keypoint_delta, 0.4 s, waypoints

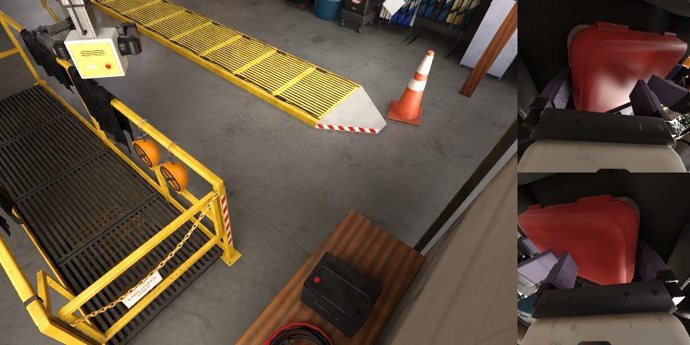R -1398 1279 2465, -35 88 31, 66 47 -59, 94. L -1499 1276 2555, 36 88 -32, 65 -48 -59, 94. Base. Camera 1363, 0 76 65, 100 1 0

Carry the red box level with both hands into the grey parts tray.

R499508502498495503496500505 L503510500500497499508497493 B500500500
